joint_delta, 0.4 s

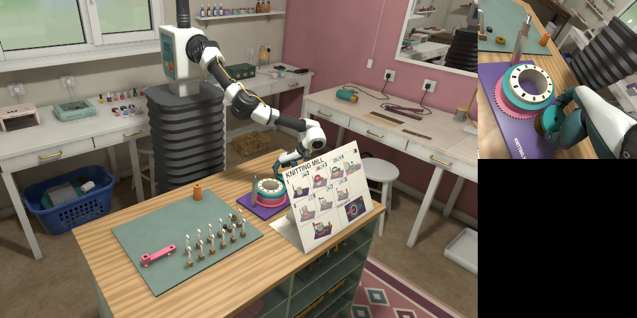R joints -7 64 63 85 -106 -156, 154 -602 882, 1 0 -100, -64 77 0, 51, tips 15 12 124, 24 78 125, 7 78 125, -10 42 56, -22 42 51. Torso joints 446. Base. Camera -675 -1507 1672, 47 72 -51, 85 -53 2

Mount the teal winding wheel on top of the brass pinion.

R519480481471495488485t502523496i498488498m500489497r500500500l501500500 B500500500
